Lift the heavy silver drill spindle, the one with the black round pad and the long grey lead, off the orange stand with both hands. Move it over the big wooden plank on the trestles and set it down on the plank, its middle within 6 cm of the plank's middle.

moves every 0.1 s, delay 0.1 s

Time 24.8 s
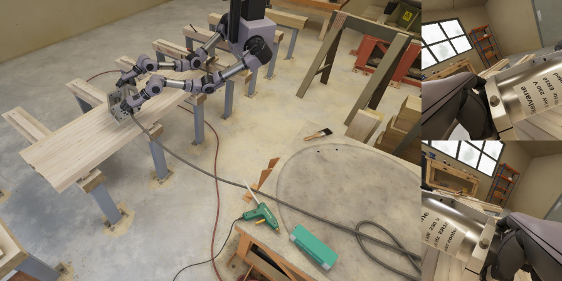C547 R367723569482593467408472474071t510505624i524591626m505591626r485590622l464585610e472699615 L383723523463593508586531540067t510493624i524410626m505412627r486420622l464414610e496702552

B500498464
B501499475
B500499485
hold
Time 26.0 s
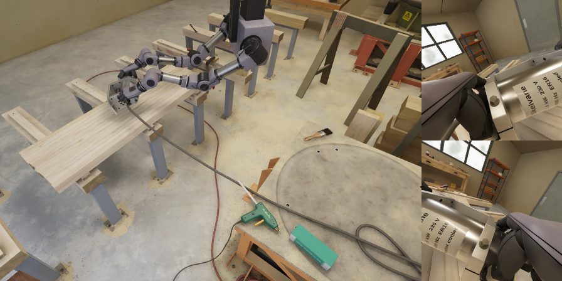C547 R364723588479593469405473483071t510505624i524591626m505591626r485590622l464585610e473699626 L376723542464593511590531531068t511493624i524410626m505412627r486420622l464414610e490702560

hold
hold
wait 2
R493484485 L485485513
R493492485 L485493513
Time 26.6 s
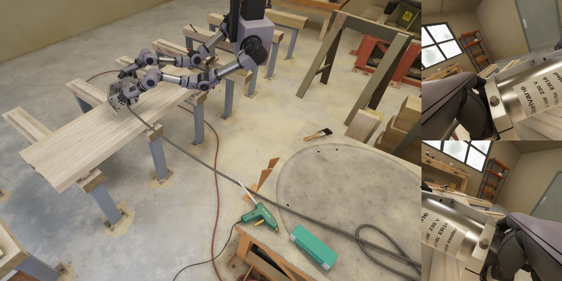C547 R365723588479593469405473483071t510505624i524591626m505591626r485590622l464585610e473699626 L376723542464593511590531531068t511493624i524410626m505412627r486420622l464414610e490702560

R494503486 L485503514
R494507486 L486507514
R494506485 L486507513
R493503484 L485504513
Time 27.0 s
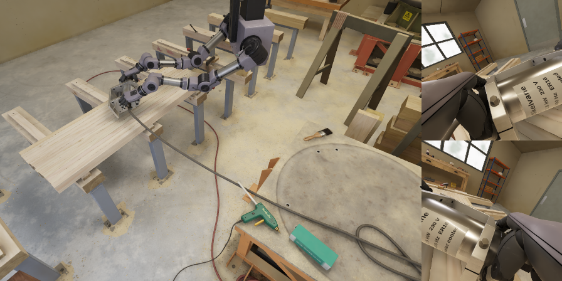C547 R365731589479593469405473483071t510505624i524591626m505591626r485590622l464585610e474701627 L376732542464593512590531531067t511493624i524410626m505412627r486420622l464414610e491704560

R492497484 L484498512
R493501484 L484498513
R496505485 L487501514
R498508486 L490504514
